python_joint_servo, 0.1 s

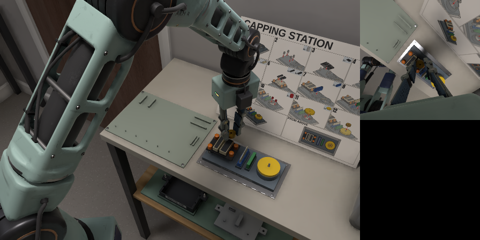R joints 57 37 12 99 -10 45 -63, 369 -377 86, -1 1 -100, 38 -93 -1, 25. Torso joints 334. Base. Camera -205 -255 775, 67 1 -74, -5 -100 -6
arm.servo_j([0.995, 0.647, 0.207, 1.734, -0.174, 0.791, -1.094])
arm.gripper.move(0.025)
torso.move(0.334)
base.move(0.000, 0.000, 0.000)

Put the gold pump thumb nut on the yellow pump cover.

arm.servo_j([1.136, 0.662, 0.262, 1.715, -0.225, 0.806, -1.314])
arm.gripper.move(0.016)
